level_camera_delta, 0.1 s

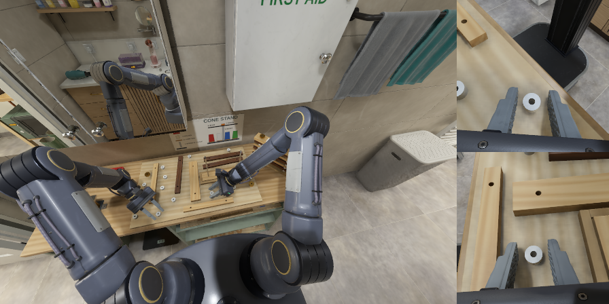R -81 712 339, -69 71 -14, -20 0 98, 34. L -323 712 236, 59 71 -39, -55 0 -84, 34. Base. Camera 742, 0 76 65, 100 0 0

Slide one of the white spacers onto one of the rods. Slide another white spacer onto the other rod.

R500500500500500500478 L500500500500500500479 B500500500
